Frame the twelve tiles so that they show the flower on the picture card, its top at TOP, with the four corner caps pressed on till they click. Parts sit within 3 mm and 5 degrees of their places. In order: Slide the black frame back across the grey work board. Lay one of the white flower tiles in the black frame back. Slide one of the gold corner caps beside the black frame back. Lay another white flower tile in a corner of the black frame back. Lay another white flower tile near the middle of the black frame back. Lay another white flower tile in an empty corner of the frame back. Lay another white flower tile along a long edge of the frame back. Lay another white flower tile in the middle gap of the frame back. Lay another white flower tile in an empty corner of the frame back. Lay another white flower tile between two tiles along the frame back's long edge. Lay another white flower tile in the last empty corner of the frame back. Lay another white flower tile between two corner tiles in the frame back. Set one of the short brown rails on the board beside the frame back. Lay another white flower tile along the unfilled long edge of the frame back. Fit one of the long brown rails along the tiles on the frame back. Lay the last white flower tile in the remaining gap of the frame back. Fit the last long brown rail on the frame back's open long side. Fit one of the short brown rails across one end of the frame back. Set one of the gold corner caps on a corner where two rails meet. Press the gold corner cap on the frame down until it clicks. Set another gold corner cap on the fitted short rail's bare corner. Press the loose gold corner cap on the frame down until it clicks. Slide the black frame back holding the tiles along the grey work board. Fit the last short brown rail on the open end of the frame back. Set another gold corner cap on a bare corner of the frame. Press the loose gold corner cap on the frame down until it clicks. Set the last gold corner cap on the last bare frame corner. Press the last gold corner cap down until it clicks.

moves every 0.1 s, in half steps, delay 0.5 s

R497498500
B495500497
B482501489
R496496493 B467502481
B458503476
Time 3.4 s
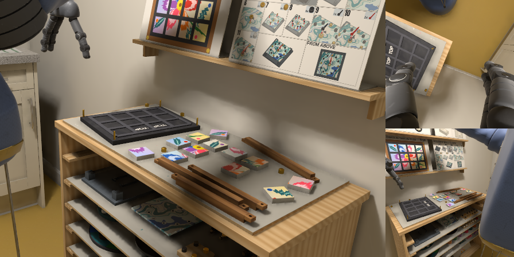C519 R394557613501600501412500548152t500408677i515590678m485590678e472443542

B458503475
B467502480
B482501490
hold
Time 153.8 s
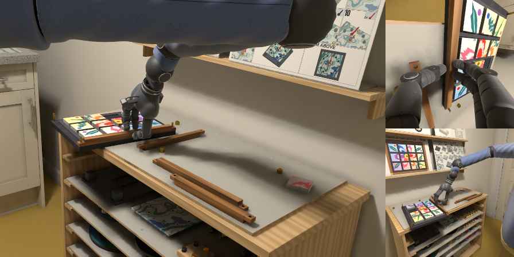C519 R462607553470584545451446569015t500481676i515518678m485518678e542504426

R605498448502450469500e500472442
R612498446500446467500e498474446
R614498443499446469500e497480453
R614500443499446469500e496482460
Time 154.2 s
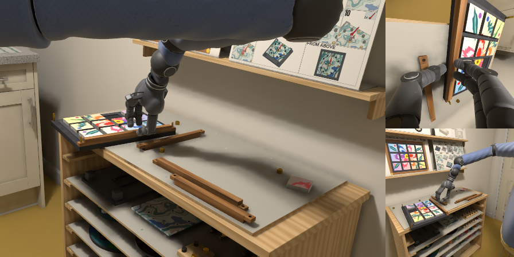C519 R470601547472585544443448563022t500477677i515521678m485521678e543499416

R614500443498444470500e496482466
R613500444496442472500e496486475
R614498443494442472500e497482480
R614498443494442475500e497484486
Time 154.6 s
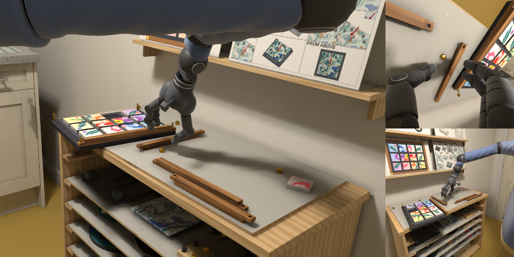C519 R493601536476591535414464535063t500456677i515542678m485542678e543494403

R614498443494442475500e497484489
R614500443492442476500e497484497
R613500444491442478500e497484506
R614498446490440479500e499486510
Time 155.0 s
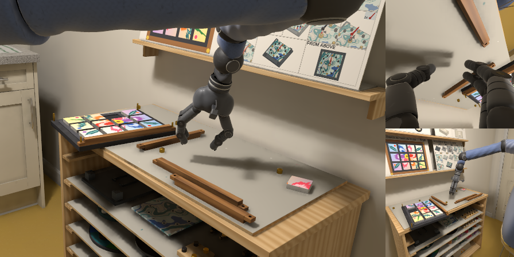C519 R519601523482595525402483494065t500456676i515543678m485543678e542490396

R613498444490440482500e499484516
R605500448490446485500e499484518
R591500454488452486500e499486521
R570502464491462489500e501492523
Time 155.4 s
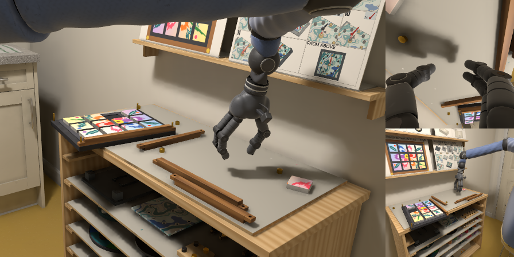C519 R545602510490598515412498452065t500456676i515543678m485543678e541487393

R546506477494476492500e503508520
R527508487494486495500e505518513
R511504494e504522507
R501500499500498497500
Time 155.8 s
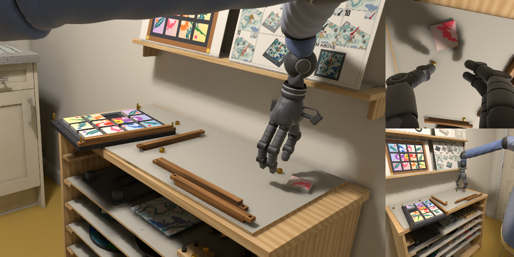C519 R569602498496600505441502419065t500456676i515543678m485543678e540483395

hold
R497494500
hold
hold
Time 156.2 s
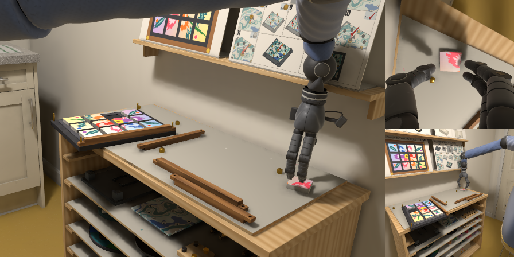C519 R579604493499600500455500411065t500456676i515543678m485543678e541485396

hold
R496510499
R494522500499502499500
R494524500
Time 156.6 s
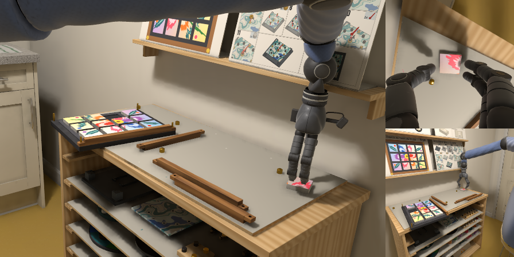C519 R579604493500600501456501410065t500456676i515543678m485543678e541486395

R497520500
R499514499t500503500i500497500m500498500
R497508497t500501500i500498500
R496502499t500504500i500497500m500497500
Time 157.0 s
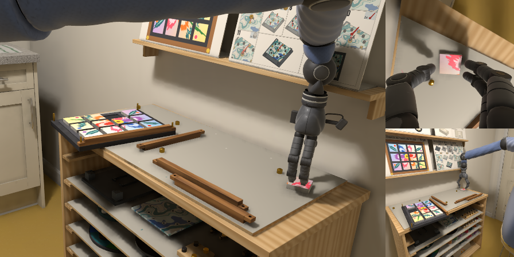C519 R579607493501600500455500411065t500456676i515543678m485543678e541487396

R497498500t500501500i500499500m500499500
Rt500499500i500501500
Rt500505500i500495500m500495500
Rt500505500
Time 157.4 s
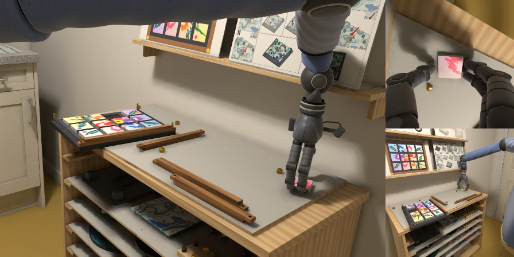C519 R579611493501600500455500411062t500457677i515542678m485542678e542488397

Rm500495500
Rt500501500i500499500m500499500
Rt500505499i500497499m500497499
Rt500510498i500493499m500493499
Rt500513497i500491498m500491498
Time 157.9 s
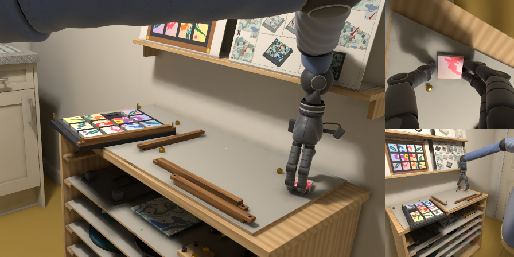C519 R579612493501600500455500411056t500461677i515538678m485539678e542489397

hold
Rt500513497i500490498m500490498
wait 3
R494466503
R487438507500498500500
R467432521499492499500e496472516
R443444540497488500500e497470533
R421464560497484500500e499478551
R406486571497480500500e499482565
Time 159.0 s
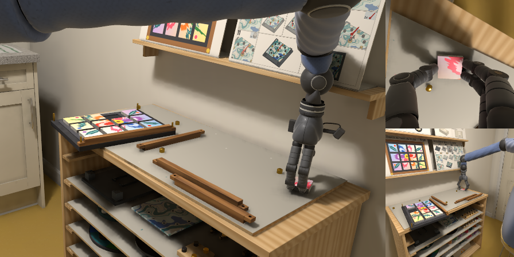C519 R579611493501600500455500411053t500462676i515537678m485537678e541488397

R400496574497478500500
R400498574497478500500
R400498574499480501500
R399496575499478501500e490486584
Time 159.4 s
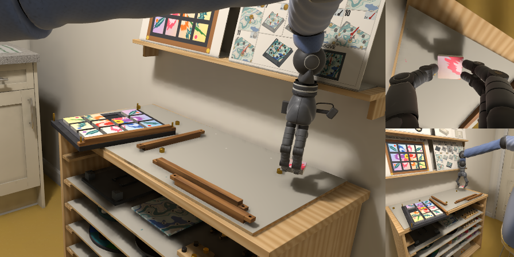C519 R570598500501600499461500408053t500462676i515537678m485537678e541481402

R399496575499478501500e487486587
R397496576499478501500e484490590
R399496572497478500500e481492590
R399496575499478499500e476492595
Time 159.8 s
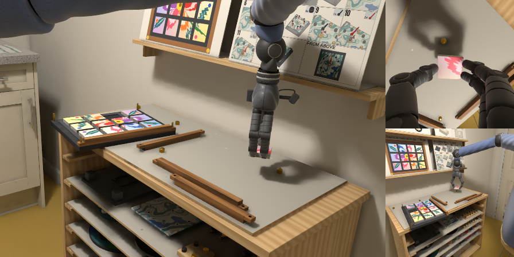C519 R548598516502600497477498403053t500462676i515537678m485537678e540478418

R399496575499480501500e472496597
R399498575499480501500e467496596
R399496575499478501500e462496599
R400496574499478501500e457498597
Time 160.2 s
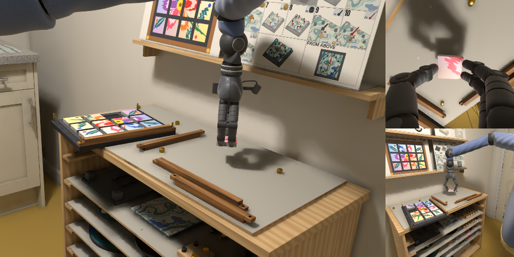C519 R526598533503600496494496400053t500462676i515537678m485537678e536474438

R399496575499478501500
R402498575497478500500
R399496575497478500500
R400496574499480501500e438500592
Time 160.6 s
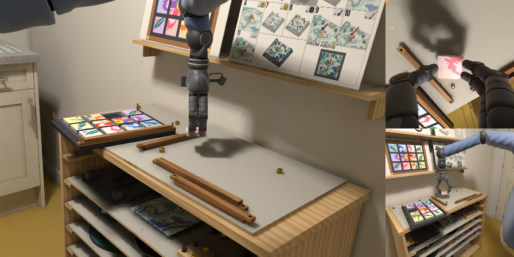C519 R505598550504600494510494401053t500462676i515537678m485537678e528472461

R400496574499480501500
R400498574500478500500
R399498575499478501500
R402498575499480501500
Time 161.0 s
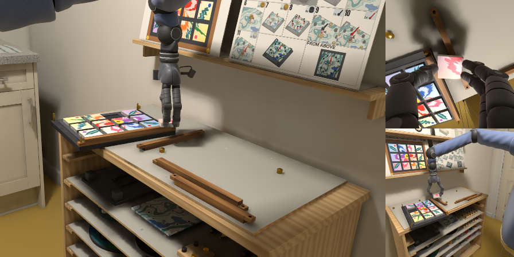C519 R483598567505600493527492404053t500462676i515537678m485537678e515472483

R404500572499480501500e413506580
R410502566500480500500
R432510549500486500500
R458518529500492500500
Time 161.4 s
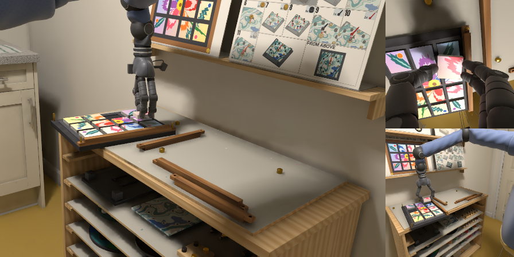C519 R461598584505599492542490410053t500462676i515537678m485537678e499472503

R483514512500496500500
R494504503
hold
hold
